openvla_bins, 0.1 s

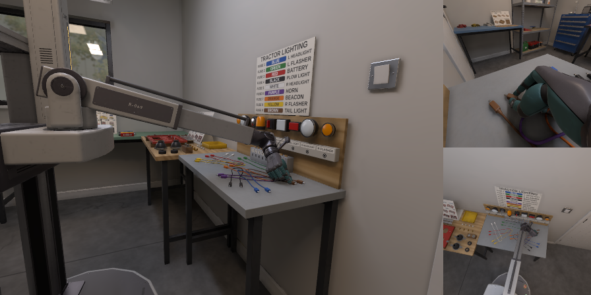R 278 137 903, 53 83 -17, -45 10 -89, 0, tips 17 39 121, 16 59 122, 7 34 83, -8 30 74, -17 31 66. Base. Camera 1074, 2 -99 -17

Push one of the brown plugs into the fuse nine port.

128 127 128 128 128 128 0 128 126 129 128 129 129 128 128 128 128 128 128 128 128 127 128 128 128
